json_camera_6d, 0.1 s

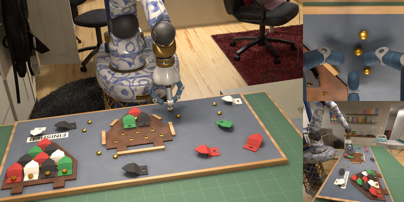R 55 13 1332, 8 87 48, 92 13 -38, 28, tips 0 -23 132, 19 11 133, -18 11 132. Base. Camera 707, -8 -87 -49
{"arm": {"position": [0.055, 0.013, 1.332], "rotation": [0.390, -0.473, 0.790, 0.918, 0.128, -0.376], "gripper": 0.028, "thumb": [0.000, -0.023, 0.132], "index": [0.019, 0.011, 0.133], "middle": [-0.018, 0.011, 0.132]}, "base": [0.000, 0.000, 0.000]}

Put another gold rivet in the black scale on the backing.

{"arm": {"position": [0.063, 0.017, 1.339], "rotation": [0.383, -0.474, 0.793, 0.920, 0.124, -0.371], "gripper": 0.019, "thumb": [0.000, -0.020, 0.131], "index": [0.016, 0.009, 0.131], "middle": [-0.015, 0.009, 0.130]}, "base": [0.000, 0.000, 0.000]}
